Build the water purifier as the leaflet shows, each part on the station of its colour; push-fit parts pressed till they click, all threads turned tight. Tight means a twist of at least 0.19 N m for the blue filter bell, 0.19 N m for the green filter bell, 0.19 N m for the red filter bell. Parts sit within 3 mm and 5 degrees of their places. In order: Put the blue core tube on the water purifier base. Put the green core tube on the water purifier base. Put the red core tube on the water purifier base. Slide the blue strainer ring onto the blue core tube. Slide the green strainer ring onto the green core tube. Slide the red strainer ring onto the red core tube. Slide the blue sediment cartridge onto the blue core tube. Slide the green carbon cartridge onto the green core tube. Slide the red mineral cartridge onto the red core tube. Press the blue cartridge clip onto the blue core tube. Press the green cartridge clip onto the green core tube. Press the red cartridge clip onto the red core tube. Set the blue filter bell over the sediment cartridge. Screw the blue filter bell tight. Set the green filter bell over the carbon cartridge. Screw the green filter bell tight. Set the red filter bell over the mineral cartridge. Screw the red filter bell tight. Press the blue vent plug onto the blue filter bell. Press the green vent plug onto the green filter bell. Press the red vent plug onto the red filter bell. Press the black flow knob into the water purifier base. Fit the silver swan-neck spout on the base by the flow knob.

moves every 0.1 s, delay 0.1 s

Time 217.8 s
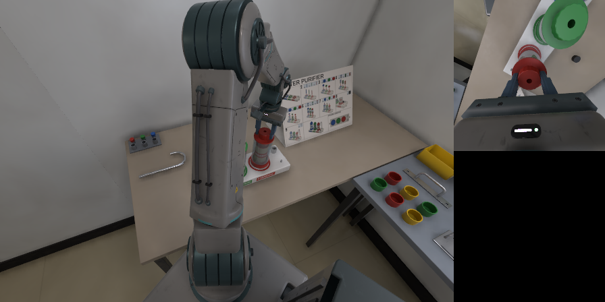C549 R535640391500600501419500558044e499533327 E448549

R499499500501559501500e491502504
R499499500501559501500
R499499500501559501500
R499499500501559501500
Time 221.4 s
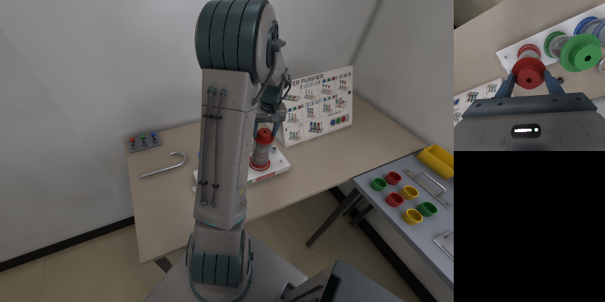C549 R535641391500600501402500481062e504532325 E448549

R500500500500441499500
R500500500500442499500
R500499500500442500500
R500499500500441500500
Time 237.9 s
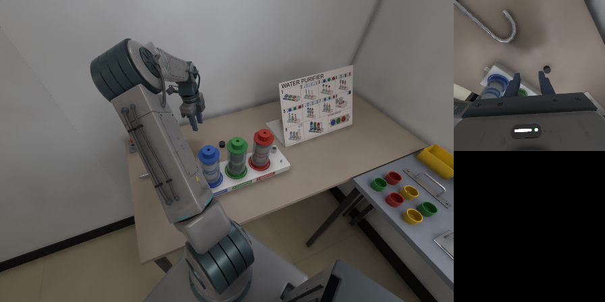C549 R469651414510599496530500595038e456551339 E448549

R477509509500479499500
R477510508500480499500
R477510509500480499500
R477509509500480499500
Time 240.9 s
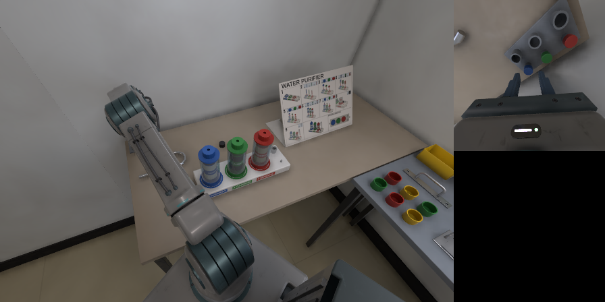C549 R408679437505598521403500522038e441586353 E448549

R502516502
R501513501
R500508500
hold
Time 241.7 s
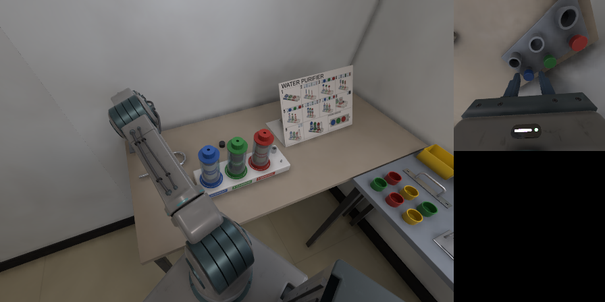C549 R408685438505598521403500522038e441590355 E448549

R500500500
hold
R501491500
R501476499
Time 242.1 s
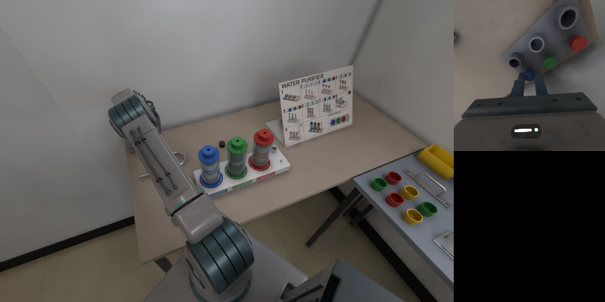C549 R408685438505598520403500522020e441590355 E448549

R506461495500499500500
R514455487500497500500
R524457479500494500500
R532463471499492500500
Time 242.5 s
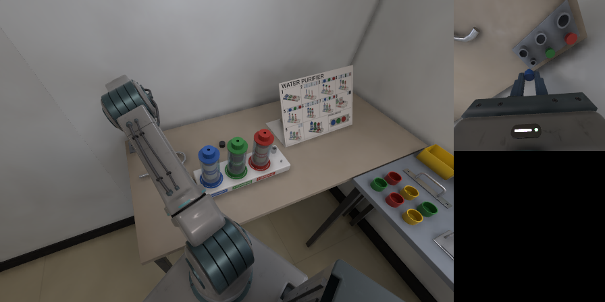C549 R414667434504598521402500518020e445572349 E448549

R537469467499492500500
R539473465499491500500
R540476464499491500500
R541477464499490499500
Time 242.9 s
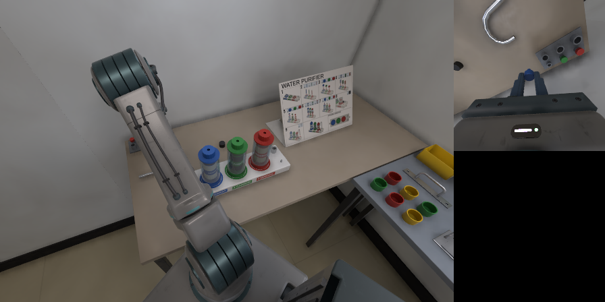C549 R427657422501598521400500507020e453555341 E448549

R541476464500490499500
R541476464500490500500
R540476463499490500500
R540476464499490500500
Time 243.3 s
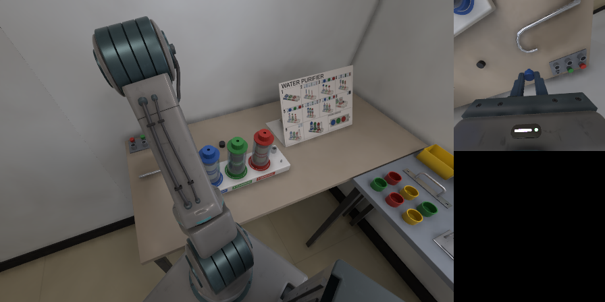C549 R445646405498598522400500491020e470536326 E448549

R540476464499490500500
R540476464499490500500
R540476464499490499500
R540476465500491499500
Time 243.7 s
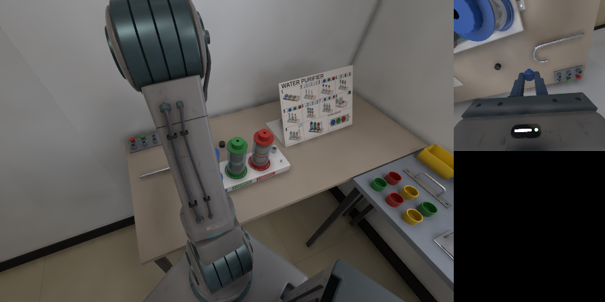C549 R460637392495598521402500478020e480528314 E448549

R539477465500491500500
R538478466499492500500
R534483470499493500500
R528492476499495500500
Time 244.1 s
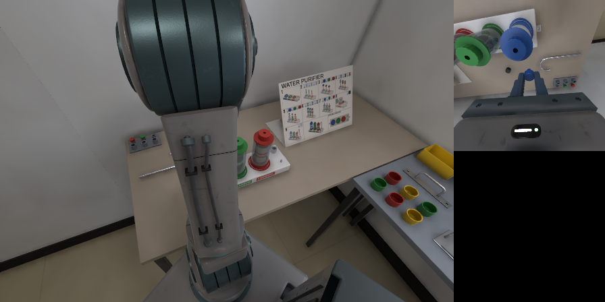C549 R476628378493598520406500466020e492522296 E448549

R520503483500497500500
R511512490
R505513496500499499500
R502508499
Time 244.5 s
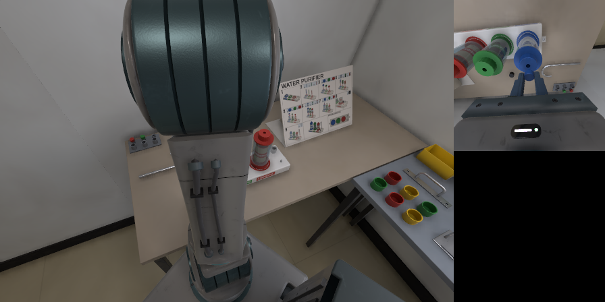C549 R483630371492598520407500463020e495521288 E448549

hold
hold
hold
hold
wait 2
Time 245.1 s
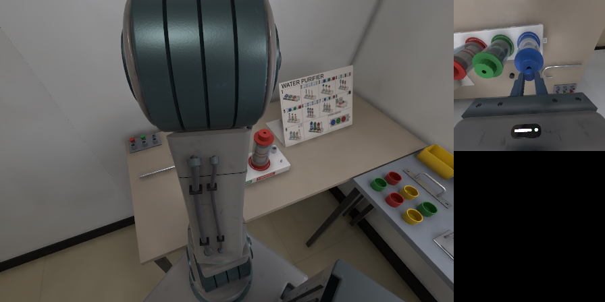C549 R483631371493598520407501462020e495521289 E448549

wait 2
R500501500
R500503501
R500504501
R500504501
R500504500
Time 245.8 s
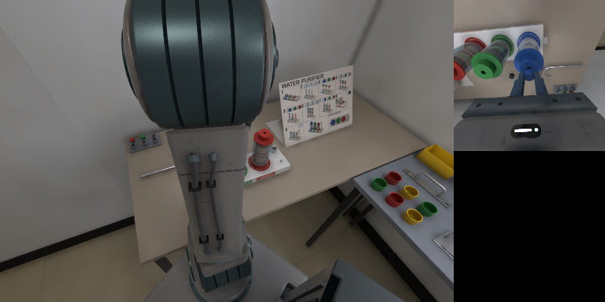C549 R483632372493598520407501462020e495521290 E448549

R500505500
R500505500
R500504500
hold
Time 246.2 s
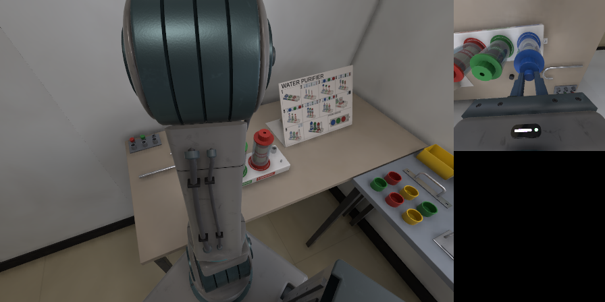C549 R483634372493598520407501462020e494521291 E448549

hold
hold
R500505500
R500508500
R500510500
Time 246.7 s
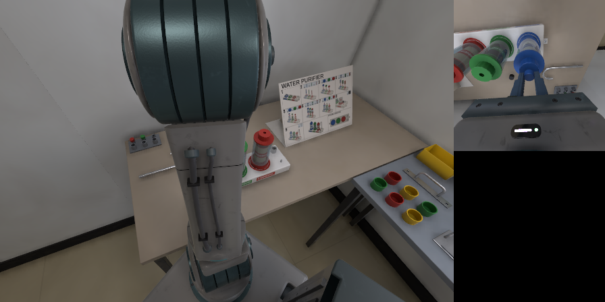C549 R483634372493598520407501462020e494521292 E448549

R500511500
R500514500499500500500
R500511500
R500506500
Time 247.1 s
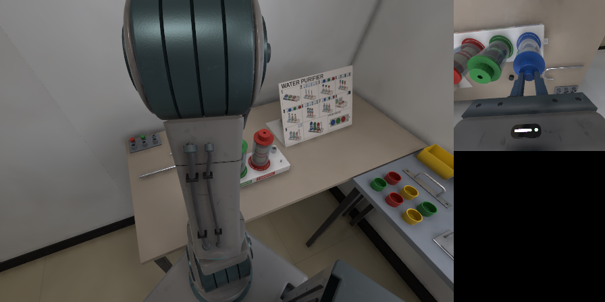C549 R483636372492598521407501462020e494521294 E448549

R500501500
R500499500
hold
hold
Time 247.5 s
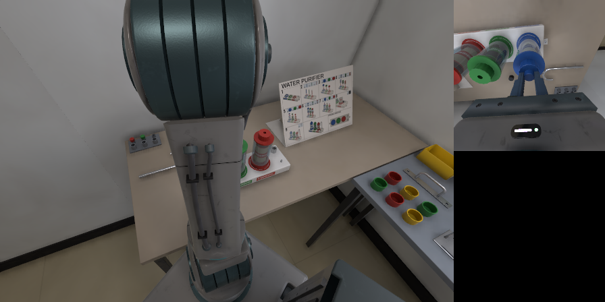C549 R483636372493598520407501462020e494521293 E448549

hold
hold
R500499500500500500516
hold
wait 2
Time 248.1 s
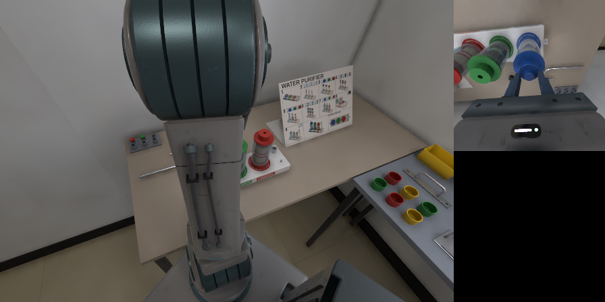C549 R483636372493598520407501462036e494521293 E448549

R500493500
R499481501
R495475503
R489480507
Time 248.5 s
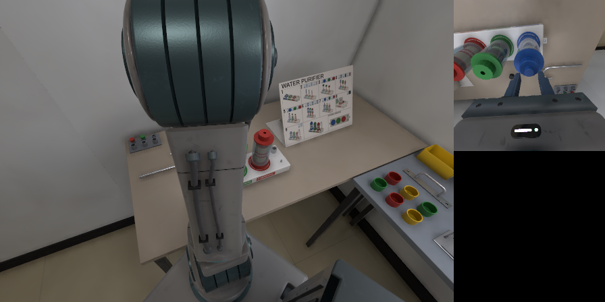C549 R483631372493598520407501462036e495521291 E448549

R482493514
R474506520
R467516525500501500500
R461522528
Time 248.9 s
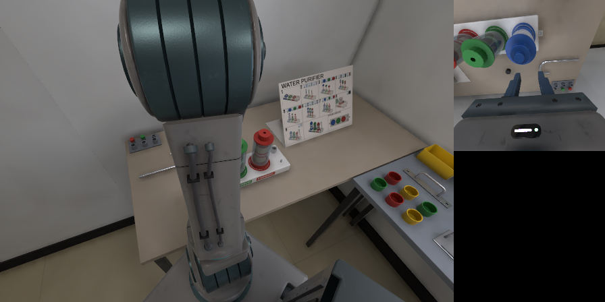C549 R475629378493598519407501462036e493521293 E448549

R459525530500502500500
R458525531
R458525531
R458525530501501501500
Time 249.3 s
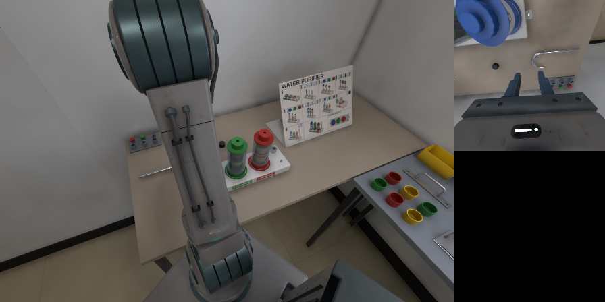C549 R458639390493598519407501464036e483526310 E448549

R458525530
R458525530501502500500
R458525531
R458525531500501500500
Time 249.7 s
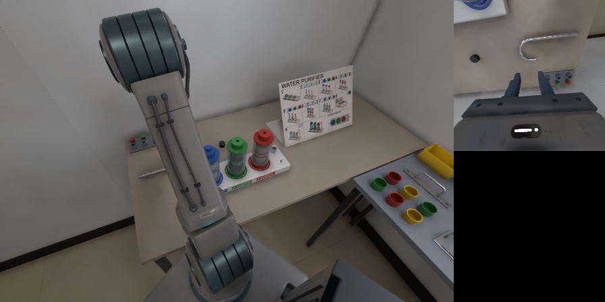C549 R441650402494598520406500467036e471535325 E448549

R459525530500501500500
R459525530
R458524530501501501500
R458524531501502501500
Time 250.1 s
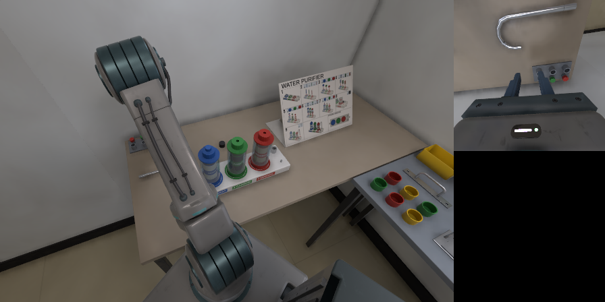C549 R424660415494598519405501468036e459549338 E448549

R459525531
R458525530
R461523528500501500500
R466520525
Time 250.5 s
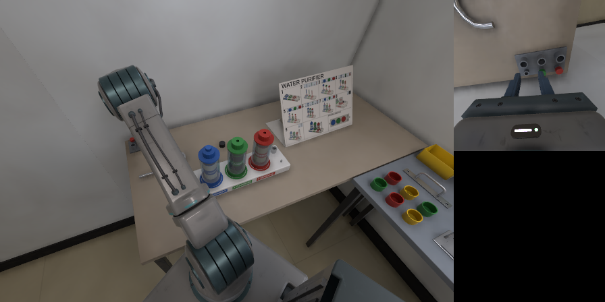C549 R407670427494598519405500470036e448566347 E448549

R475519519
R485518512
R493513506
R497506502
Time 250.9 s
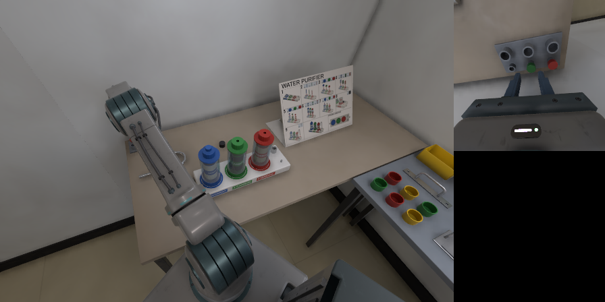C549 R397678434494598519405500470036e442585353 E448549

hold
R500500500
hold
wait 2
R500506499
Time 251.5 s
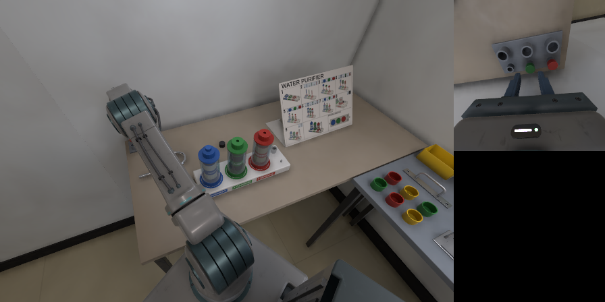C549 R397679434494598520405500470036e442585354 E448549

R499512497
R498515497
R499513499
R500508500
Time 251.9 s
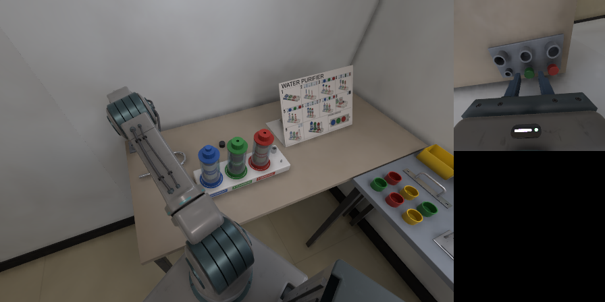C549 R396683433494598519405500470036e441587354 E448549

hold
hold
R500499500500500500464
hold
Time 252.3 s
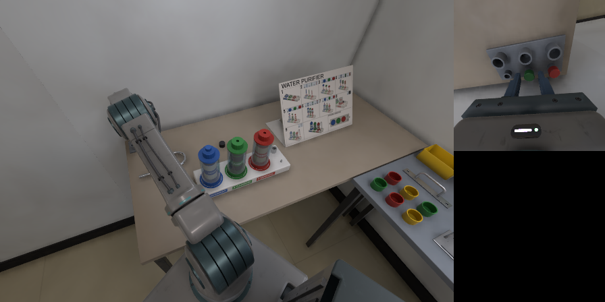C549 R396685433494598520405500470031e441588354 E448549

hold
hold
R500498500
R501488499
R505477498
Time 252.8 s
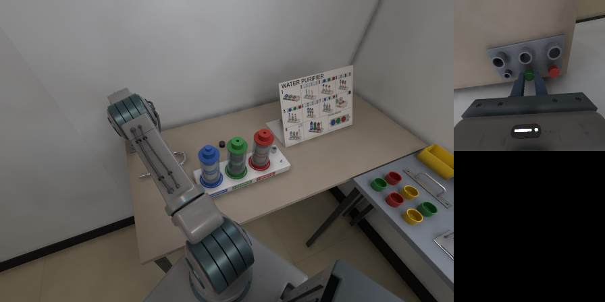C549 R396684433494598519405500470020e441588354 E448549

R514473494
R526477489
R537479483
R545477479500499500500
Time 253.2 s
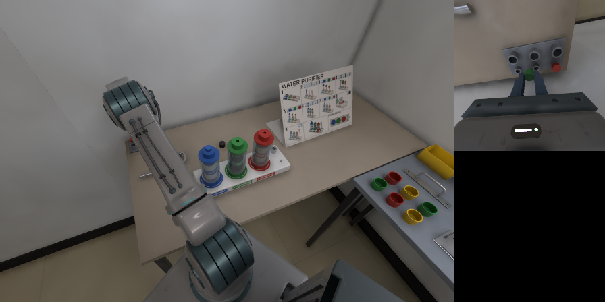C549 R404674430494598520405500470020e444577351 E448549

R548476477
R549476477
R548477477499499500500
R549477477
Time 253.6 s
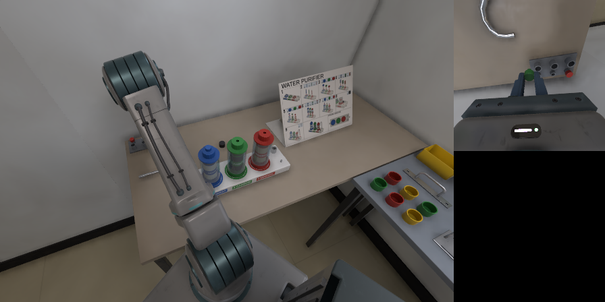C549 R423665421493598520405500469020e455558345 E448549

R550476477499499499500
R549476478500499499500
R548476478500498500500
R549477478
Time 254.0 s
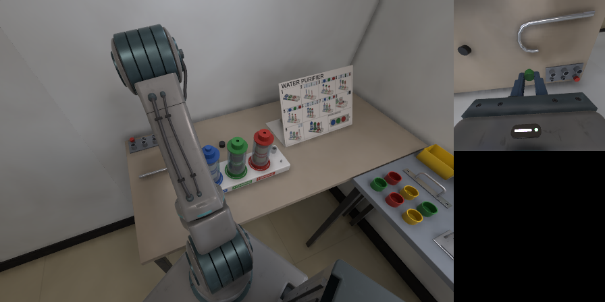C549 R443655412493598520405500467020e468544337 E448549

R549477477499499500500
R549477477499499499500
R548476477
R549476478500499500500
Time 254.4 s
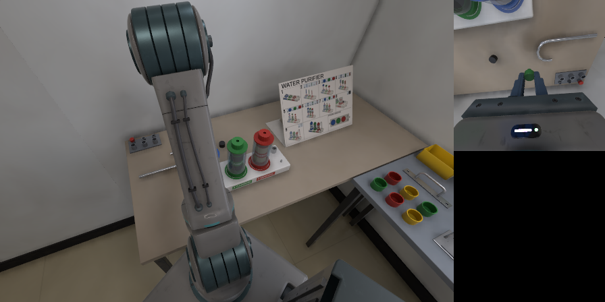C549 R466644402493598520406500466020e483531323 E448549

R549476478500499500500
R549477478499499500500
R548477477499499500500
R548477478
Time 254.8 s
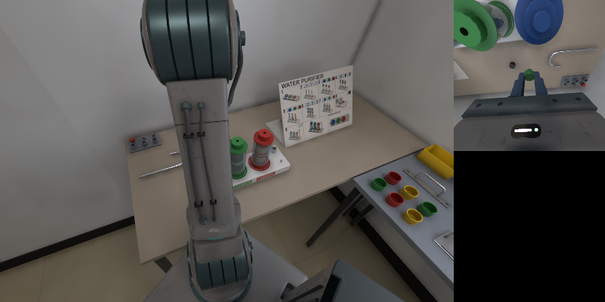C549 R486635392492598520407500464020e492525310 E448549

R547477479500499500500
R544480480
R537488483
R529498487500499499500
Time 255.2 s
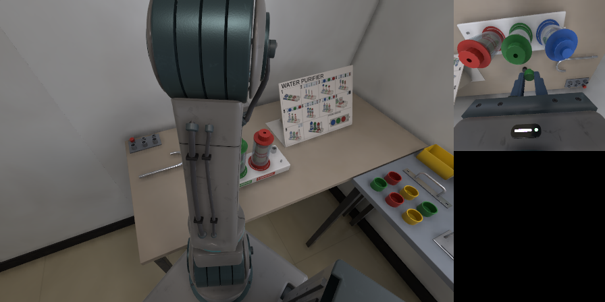C549 R504627384492598520407500463020e497522299 E448549

R518508492
R510514496
R504511498
R501505500
